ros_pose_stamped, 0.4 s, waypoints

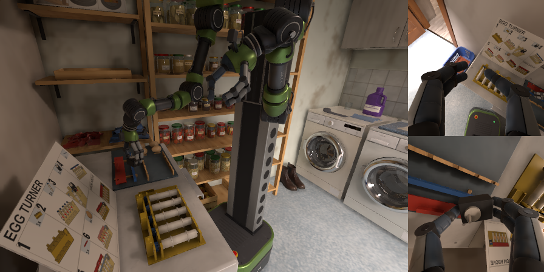R 581 -168 946, 5 22 -97, -17 96 21, 51, tips 0 -34 145, 12 34 146, -12 34 146. L 530 301 1302, 69 12 -71, 18 -98 0, 29, tips 0 24 146, 12 -23 146, -12 -23 147. Base. Camera 879 626 1388, -63 -68 -37, -74 67 2
right_pose: {position: {x: 0.5814, y: -0.1678, z: 0.9464}, orientation: {x: -0.083, y: 0.990, z: 0.107, w: 0.035}}
right_gripper: {position: 0.0512}
right_thumb: {thumb_x: 0.0000, thumb_y: -0.0343, thumb_z: 0.1449}
right_index: {index_x: 0.0115, index_y: 0.0340, index_z: 0.1463}
right_middle: {middle_x: -0.0115, middle_y: 0.0340, middle_z: 0.1463}
left_pose: {position: {x: 0.5302, y: 0.3009, z: 1.3015}, orientation: {x: -0.922, y: -0.082, z: -0.378, w: 0.033}}
left_gripper: {position: 0.0294}
left_thumb: {thumb_x: 0.0000, thumb_y: 0.0237, thumb_z: 0.1457}
left_index: {index_x: 0.0115, index_y: -0.0228, index_z: 0.1465}
left_middle: {middle_x: -0.0115, middle_y: -0.0229, middle_z: 0.1466}
base: {forward: 0.0000, left: 0.0000, turn_left: 0.000}

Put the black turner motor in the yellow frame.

right_pose: {position: {x: 0.5939, y: -0.0858, z: 0.9471}, orientation: {x: -0.354, y: 0.927, z: 0.122, w: 0.004}}
right_gripper: {position: 0.0363}
right_thumb: {thumb_x: 0.0000, thumb_y: -0.0177, thumb_z: 0.1417}
right_index: {index_x: 0.0115, index_y: 0.0204, index_z: 0.1442}
right_middle: {middle_x: -0.0115, middle_y: 0.0208, middle_z: 0.1441}
left_pose: {position: {x: 0.5300, y: 0.3011, z: 1.3015}, orientation: {x: -0.922, y: -0.081, z: -0.378, w: 0.033}}
left_gripper: {position: 0.0296}
left_thumb: {thumb_x: 0.0000, thumb_y: 0.0234, thumb_z: 0.1458}
left_index: {index_x: 0.0115, index_y: -0.0229, index_z: 0.1464}
left_middle: {middle_x: -0.0115, middle_y: -0.0224, middle_z: 0.1465}
base: {forward: -0.0001, left: 0.0001, turn_left: 0.000}
